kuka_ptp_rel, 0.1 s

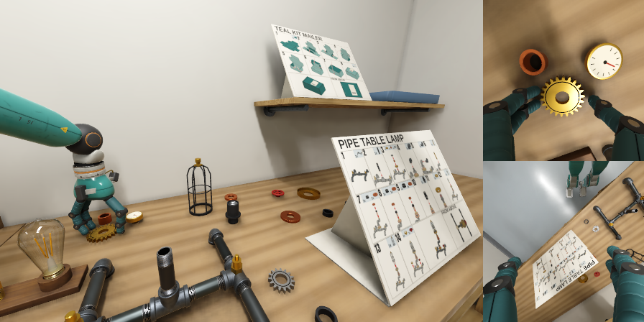R joints 121 62 -75 77 -65 112 137, 461 -212 481, 0 0 -100, 0 100 0, 126, tips 0 -75 146, 12 74 147, -12 74 147. L joints 75 66 -95 58 -72 61 -76, 517 483 20, 1 0 -100, 18 -98 0, 73, tips 0 47 146, 12 -43 147, -12 -43 146. Torso joints 486. Base. Head 14 15. Camera 199 23 312, 94 24 -25, 25 -97 0

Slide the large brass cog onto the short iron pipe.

L: GRIP(65.2)
L: SET_index({index_x 0.0, index_y 1.5, index_z 0.0})
L: SET_middle({middle_x 0.0, middle_y 1.5, middle_z 0.0})
